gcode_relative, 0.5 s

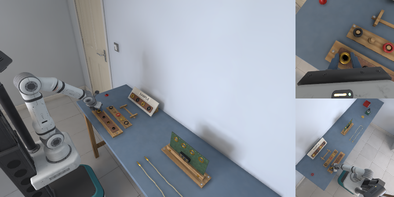R 438 118 47, 40 27 -88, 56 -83 0, 36. Base. Camera 80 -942 883, 53 64 -56, 78 -63 2

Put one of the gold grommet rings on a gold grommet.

G91 G1 X1.8 Y-0.2 Z-8.6 A0.0 B0.0 C0.0 S0.4
